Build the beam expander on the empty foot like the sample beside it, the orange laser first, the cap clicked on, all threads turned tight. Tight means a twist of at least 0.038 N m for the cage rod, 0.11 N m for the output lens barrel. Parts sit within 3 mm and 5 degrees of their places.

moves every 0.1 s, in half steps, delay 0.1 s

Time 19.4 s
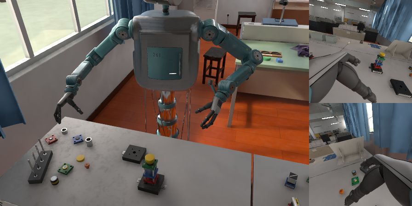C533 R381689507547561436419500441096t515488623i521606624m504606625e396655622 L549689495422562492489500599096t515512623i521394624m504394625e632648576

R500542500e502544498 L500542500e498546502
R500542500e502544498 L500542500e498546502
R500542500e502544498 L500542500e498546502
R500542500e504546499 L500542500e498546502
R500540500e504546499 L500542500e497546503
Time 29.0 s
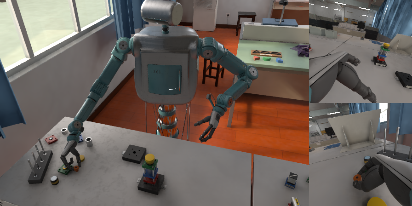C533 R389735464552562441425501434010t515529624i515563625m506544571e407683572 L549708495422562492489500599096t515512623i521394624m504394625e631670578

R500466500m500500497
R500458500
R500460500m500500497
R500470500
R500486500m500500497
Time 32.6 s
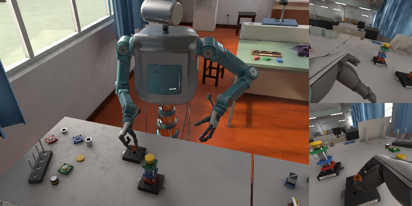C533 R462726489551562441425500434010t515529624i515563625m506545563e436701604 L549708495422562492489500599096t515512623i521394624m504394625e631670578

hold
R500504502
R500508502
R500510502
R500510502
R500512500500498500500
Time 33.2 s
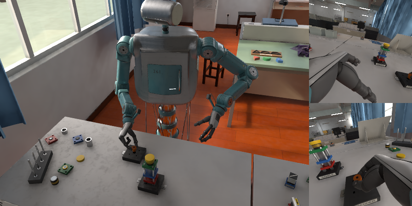C533 R462727489551562441425500434010t515529624i515563625m506545563e436701604 L549708495422562492489500599096t515512623i521394624m504394625e631670578

R500512500
R500510500
R500508500
hold
R500502500
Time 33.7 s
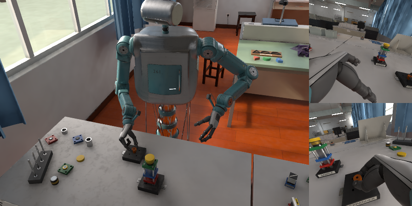C533 R462730489552562441425500434010t515529624i515563625m506545563e436701604 L549708495422562492489500599096t515512623i521394624m504394625e631670578

hold
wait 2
R500504500
R500508500
R500510500
R500510500
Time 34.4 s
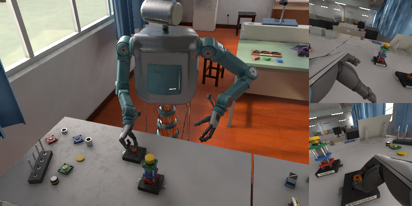C533 R462731489552562441425500434010t515529624i515563625m506545563e437701604 L549708495422562492489500599096t515512623i521394624m504394625e631670578

hold
hold
hold
hold
R502502500
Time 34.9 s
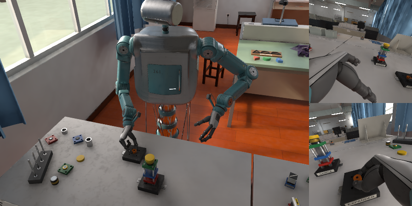C533 R462732489552562441425500434010t516529624i515563625m506545563e437701604 L549708495422562492489500599096t515512623i521394624m504394625e631670578

hold
hold
hold
Rt501509498i502491498
Rt500499500i500499500
R500498502i500501500
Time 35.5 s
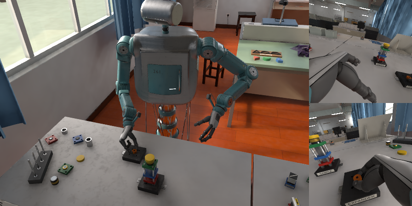C533 R462732489552562441425500434011t516529624i515564626m506545563e437701604 L549708495422562492489500599096t515512623i521394624m504394625e631670578

Rt500498500i500501500
R500500500t500498500i500502500
Rt500497500i500502500
Rt500492500i500509500m500499504
Rt500492500m500499506
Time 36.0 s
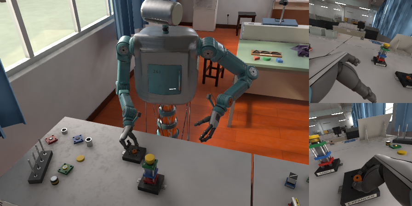C533 R462732489552562441425500434017t515524624i515569626m506545563e437701605 L549708495422562492489500599096t515512623i521394624m504394625e631670578

Rm500500507
Rm500500506
Rm500500506
Rm500499504
hold
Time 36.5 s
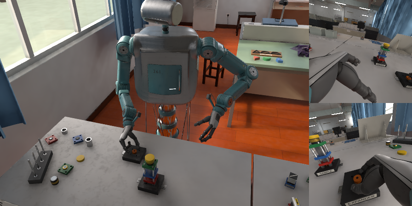C533 R462732489552562441425500434026t515518624i515575626m506543574e437701605 L549708495422562492489500599096t515512623i521394624m504394625e631670578

Rm500500501
hold
R500498500
R498494502
R494486507
R489474514
R483460519
R482458518
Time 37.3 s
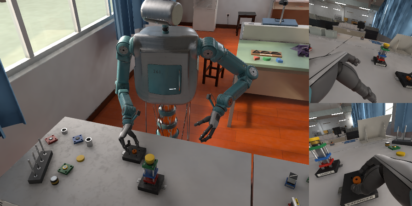C533 R460728491552562441425500434026t515518624i515575626m506544574e434700607 L549708495422562492489500599096t515512623i521394624m504394625e631670578

R486466515
R492480508e482496506
R497492503e489498502
Re496498499
hold
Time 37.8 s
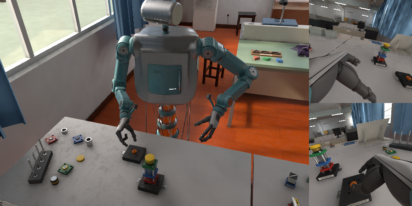C533 R458722494552562441425500434026t515518624i515575626m506544574e431699608 L549708495422562492489500599096t515512623i521394624m504394625e631670578

R500500500
hold
hold
R491500504500502500500t500505500i500494500
R477500511502502500500
R454500521503502503500t500505500i500494500
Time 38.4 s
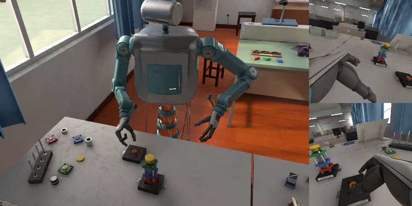C533 R455722495551563441425500434022t515521624i515571626m506544574e430698610 L549708495422562492489500599096t515512623i521394624m504394625e631670578

R434498528505504505500t500504500i500495500
R415498532505506505500t500504500e442472532
R404498536507506506500t499500500e431464534
R396500534508506508500t500505499i500494498m500500499e429458531
R395498532508508508500t500502500i500500499m500500501e434454528
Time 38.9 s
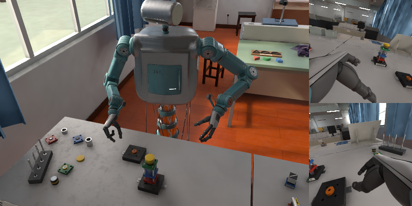C533 R433722503545569443422500438015t515525624i515566625m506544574e414690618 L549708495422562492489500599096t515512623i521394624m504394625e631670578

R394498525507508508500i500501500e438450523
R392498523507508508500m500500501
R389500518508508508500
R390500516509508506500
R391498512509508506500
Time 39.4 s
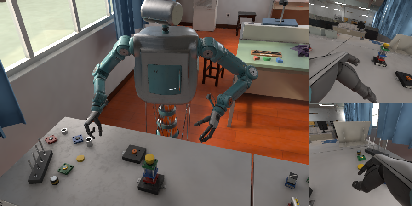C533 R404721509537575445418499443014t515527624i515567625m507544575e399677622 L549708495422562492489500599096t515512623i521394624m504394625e631670578

R392498509508508508500e448444493
R390498506508508508500e450444485
R388500504509508506500
R389500500511508507500
R390500496510508508500
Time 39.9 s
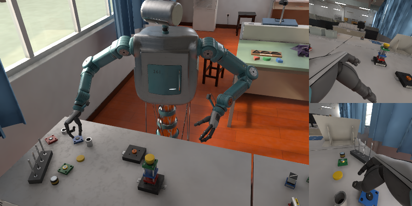C533 R374721511528581449414498449014t515527624i515567625m507544575e386663618 L549708495422562492489500599096t515512623i521394624m504394625e631670578

R391502492508508508500
R392504486509506506500
R395506476509506506500
R399508467509508506500
R417514457507508506500
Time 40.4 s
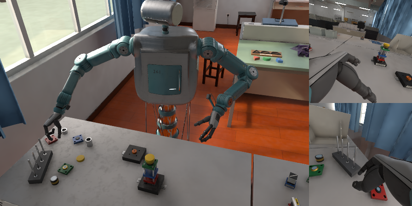C533 R346723506521587454411497454014t515527624i515567625m507544575e381656603 L549708495422562492489500599096t515512623i521394624m504394625e631670578

R439514452505506503500
R464514457
R483510467502500502500
R493506484
R499502494
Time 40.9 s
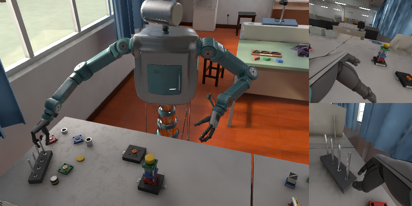C533 R336726497518588456410497456014t515527624i515567625m507544575e384662589 L549708495422562492489500599096t515512623i521394624m504394625e631670578

hold
hold
hold
R504502493t500503500i500497500
R508506483i500497499m500500499
R511508478t500507498i500493498m500500498
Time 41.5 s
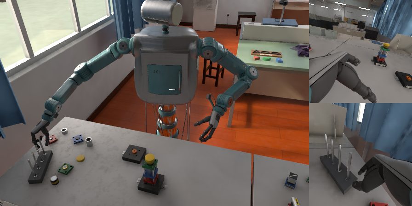C533 R337726496518588456410496456012t515528624i516566626m507544575e385663587 L549708495422562492489500599096t515512623i521394624m504394625e631670578

R513508476t500503500i500497500m499500500
R511504478t500503499i500498500m499500500
R510502482t501505499i501496499m500500498
R508500483t500498500i500501500m500500501
R507500485t500501500i500498500m501500500
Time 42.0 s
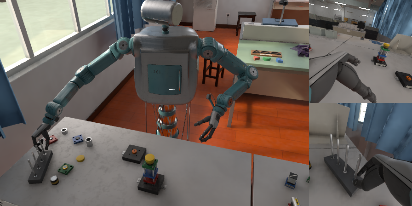C533 R340727490518588456410497456003t516534623i516560624m506544573e387665583 L549708495422562492489500599096t515512623i521394624m504394625e631670578

Rt499497501i499503501m500500502
Rt500500501i500501500
Rt500505499i500496499m500500498
Rt500503501i500497501m499500500
Rt500504500i500498501m500500501
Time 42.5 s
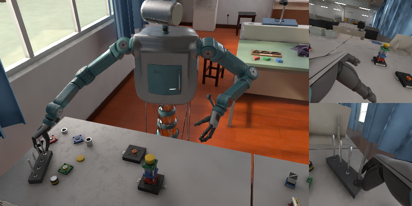C533 R340727489518588456410497456004t515533624i516561625m506544574e387665582 L549708495422562492489500599096t515512623i521394624m504394625e631670578

Ri500498501m500500501
Rt500504500i501495500
Ri501494500
Rt499500500i500498500
Rt500504498i500495498m500500499
